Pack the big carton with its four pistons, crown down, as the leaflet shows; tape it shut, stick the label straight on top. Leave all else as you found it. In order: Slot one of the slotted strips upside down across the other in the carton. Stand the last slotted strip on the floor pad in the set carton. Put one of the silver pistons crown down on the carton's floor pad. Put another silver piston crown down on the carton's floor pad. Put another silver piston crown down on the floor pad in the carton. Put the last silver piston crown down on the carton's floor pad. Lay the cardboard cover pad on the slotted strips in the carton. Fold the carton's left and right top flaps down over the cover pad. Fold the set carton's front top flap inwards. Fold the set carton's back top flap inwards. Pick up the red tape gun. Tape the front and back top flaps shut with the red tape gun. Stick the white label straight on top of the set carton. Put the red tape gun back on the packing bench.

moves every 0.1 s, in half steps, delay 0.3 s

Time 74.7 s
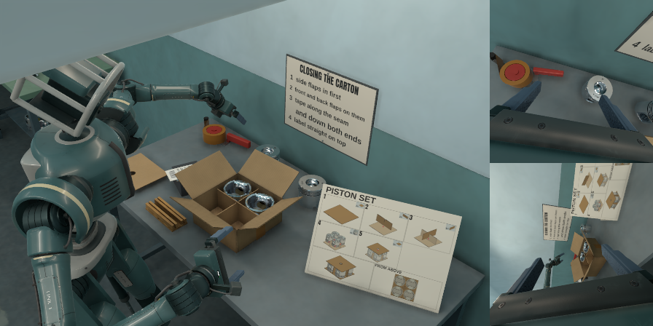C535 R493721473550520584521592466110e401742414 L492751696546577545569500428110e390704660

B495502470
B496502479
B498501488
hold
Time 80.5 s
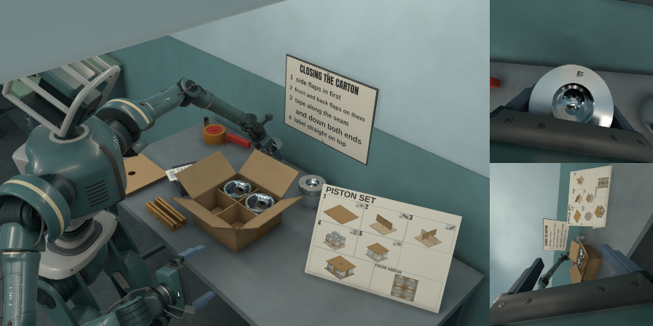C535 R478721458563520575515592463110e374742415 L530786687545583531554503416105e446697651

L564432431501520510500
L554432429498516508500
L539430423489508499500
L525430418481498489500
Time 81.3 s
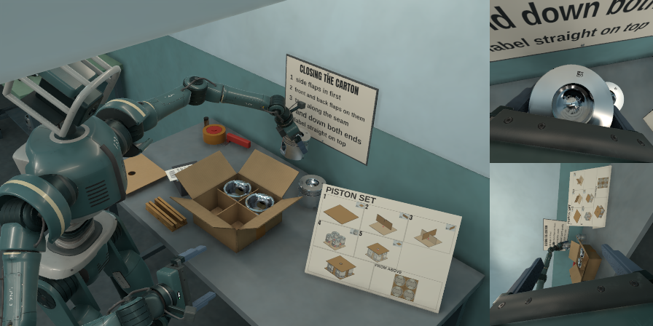C535 R478721458563520575515592463110e374742415 L553758658544588519533504406105e455693645

L473458405
L462468401498500499500
L456474399503502502500
L453476400505504503500
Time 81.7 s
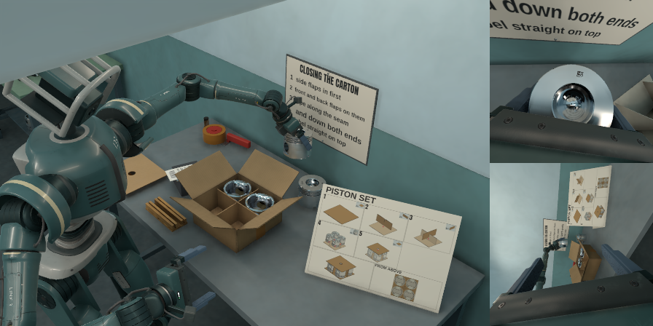C535 R478721458563520575515592463110e374742415 L552745637553585508541482411105e449692649

L453478400505504503500
Re500500500 L453478400505504503500e521488487
L453478400505504503500e529486482
L453476400505504503500e534486476
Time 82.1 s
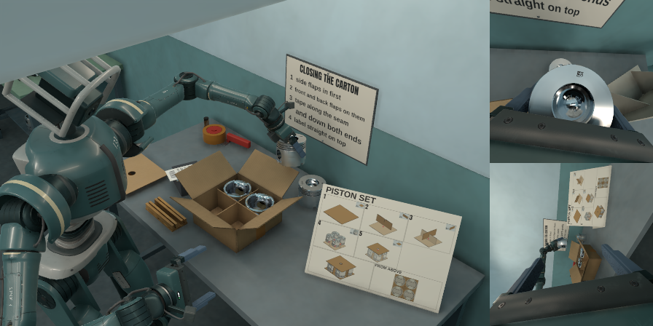C535 R478721458563520575515592463110e374742415 L543741618552585509541485410105e449691649

L453478400507504504500e543486469
L452478397507504504500e549484461
L452478397505504503500e554486452
L451478399505504503500e554484448
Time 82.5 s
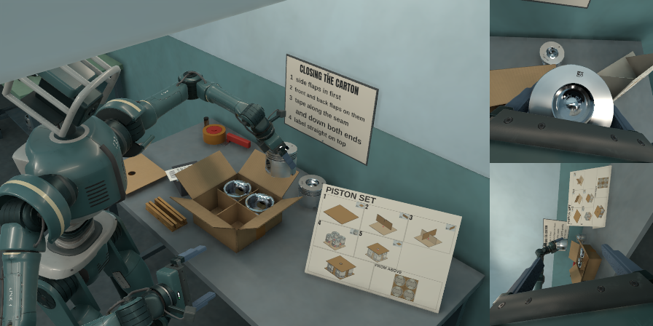C535 R478721458563520575515592463110e374742415 L534737597551585512539489408105e454689646

L452478402504502505500e556476437
L451478399507502504500e557468431
L453476400507504504500e555466418
L456478407505504503500e548472419
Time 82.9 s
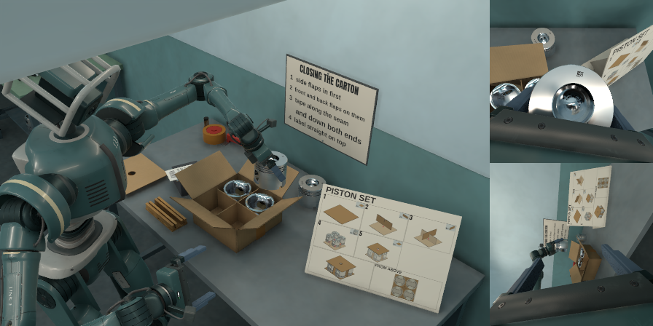C535 R478721458563520575515592463110e374741415 L523733576549586514537494407105e465686636

L472484443e527482448
L489490478
hold
hold
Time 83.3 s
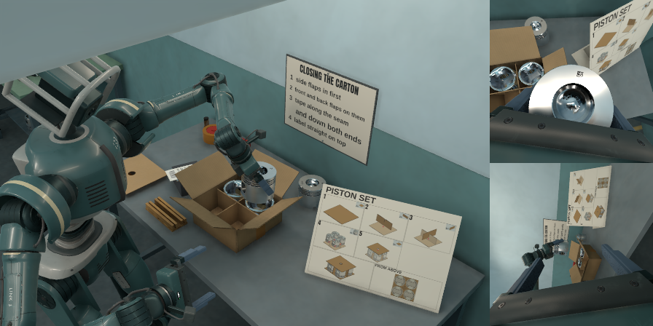C535 R478721458563520575515592463110e374742415 L513730555547586517535500406105e477680620

hold
hold
B500500502
B502499508
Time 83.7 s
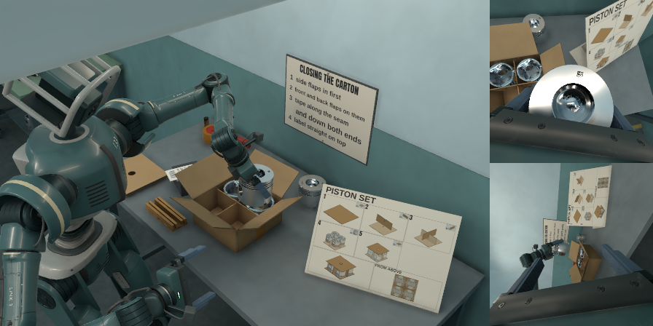C535 R478721458563520575515592463110e374742415 L512729552547586517535500406105e478679617

B503498517
B505497526
B507496535
B509495543
